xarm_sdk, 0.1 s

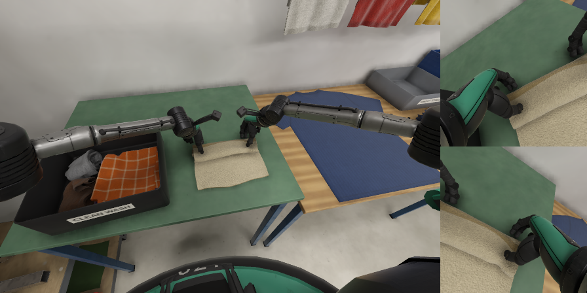R 533 -215 885, -16 18 -97, 99 -1 -16, 41, tips 16 19 124, 24 75 125, 6 75 125, -10 40 66, -21 39 60. L 534 -30 885, -16 -18 -97, -99 0 16, 40, tips 15 -19 124, 23 -74 125, 6 -75 125, -10 -40 66, -21 -39 60. Base. Head -11 49. Camera 89 -15 1412, 63 -13 -77, -20 -98 1
right.set_servo_cartesian([533.3, -215.2, 885.3, -170.4, -10.2, 87.9])
right.set_gripper_position(363)
right.move_thumb(15.7, 18.8, 124.2)
right.move_index(23.8, 74.9, 125.2)
right.move_middle(6.2, 74.8, 125.2)
right.move_ring(-9.9, 40.0, 66.4)
right.move_little(-21.2, 38.9, 59.6)
left.set_servo_cartesian([533.9, -30.4, 884.6, 170.7, -10.1, -88.4])
left.set_gripper_position(358)
left.move_thumb(15.2, -19.3, 124.3)
left.move_index(23.4, -74.5, 125.0)
left.move_middle(6.3, -75.1, 125.2)
left.move_ring(-10.0, -40.0, 66.1)
left.move_little(-21.1, -39.3, 59.7)
base.move(0.0, 0.0, 0.0)
head.move(-11.4, 48.6)

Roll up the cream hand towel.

right.set_servo_cartesian([531.4, -215.8, 883.0, -170.5, -10.2, 87.9])
right.set_gripper_position(309)
right.move_thumb(14.7, 23.8, 124.2)
right.move_index(23.8, 69.9, 125.2)
right.move_middle(6.2, 69.8, 125.2)
right.move_ring(-10.0, 39.9, 66.2)
right.move_little(-20.9, 38.8, 59.7)
left.set_servo_cartesian([532.9, -30.2, 883.2, 170.2, -10.0, -88.3])
left.set_gripper_position(315)
left.move_thumb(15.2, -23.3, 124.3)
left.move_index(23.4, -70.5, 125.0)
left.move_middle(6.3, -70.1, 125.2)
left.move_ring(-10.1, -39.9, 66.0)
left.move_little(-20.8, -39.3, 59.9)
base.move(0.1, 0.0, 0.0)
